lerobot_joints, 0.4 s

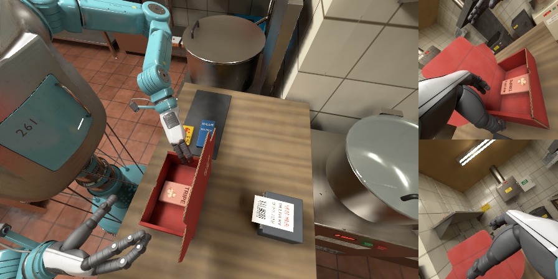R joints -10 34 -3 135 34 -13 72, 435 -170 273, 47 88 -7, 85 -43 32, 96, tips 15 -12 123, 21 106 124, 4 106 125. L joints 68 44 -82 119 39 -49 33, 457 59 128, 21 -9 -97, -61 77 -20, 75, tips 15 -2 125, 21 -92 125, 4 -92 125. Torso joints 364. Camera 605 -188 649, -12 50 -85, 97 23 -1
{"right_j1.pos": -10.5, "right_j2.pos": 33.6, "right_j3.pos": -2.9, "right_j4.pos": 134.7, "right_j5.pos": 34.0, "right_j6.pos": -13.5, "right_j7.pos": 72.3, "right_grip.pos": 100, "right_thumb_x.pos": 15.0, "right_thumb_y.pos": -12.0, "right_thumb_z.pos": 123.1, "right_index_x.pos": 21.2, "right_index_y.pos": 105.6, "right_index_z.pos": 124.3, "right_middle_x.pos": 4.0, "right_middle_y.pos": 106.3, "right_middle_z.pos": 125.3, "left_j1.pos": 68.1, "left_j2.pos": 43.6, "left_j3.pos": -82.2, "left_j4.pos": 119.2, "left_j5.pos": 38.7, "left_j6.pos": -48.6, "left_j7.pos": 32.7, "left_grip.pos": 78, "left_thumb_x.pos": 14.9, "left_thumb_y.pos": -1.8, "left_thumb_z.pos": 124.5, "left_index_x.pos": 21.4, "left_index_y.pos": -91.6, "left_index_z.pos": 125.5, "left_middle_x.pos": 4.3, "left_middle_y.pos": -91.6, "left_middle_z.pos": 125.3, "t1.pos": 364.2}

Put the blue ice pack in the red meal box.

{"right_j1.pos": -10.5, "right_j2.pos": 33.5, "right_j3.pos": -2.9, "right_j4.pos": 134.7, "right_j5.pos": 34.0, "right_j6.pos": -13.5, "right_j7.pos": 72.3, "right_grip.pos": 100, "right_thumb_x.pos": 15.0, "right_thumb_y.pos": -12.0, "right_thumb_z.pos": 123.1, "right_index_x.pos": 21.2, "right_index_y.pos": 105.6, "right_index_z.pos": 124.3, "right_middle_x.pos": 4.0, "right_middle_y.pos": 106.3, "right_middle_z.pos": 125.3, "left_j1.pos": 60.1, "left_j2.pos": 54.2, "left_j3.pos": -75.3, "left_j4.pos": 121.7, "left_j5.pos": 35.0, "left_j6.pos": -49.0, "left_j7.pos": 55.0, "left_grip.pos": 78, "left_thumb_x.pos": 14.7, "left_thumb_y.pos": -1.9, "left_thumb_z.pos": 124.5, "left_index_x.pos": 21.3, "left_index_y.pos": -91.2, "left_index_z.pos": 125.4, "left_middle_x.pos": 4.3, "left_middle_y.pos": -91.7, "left_middle_z.pos": 125.3, "t1.pos": 364.2}
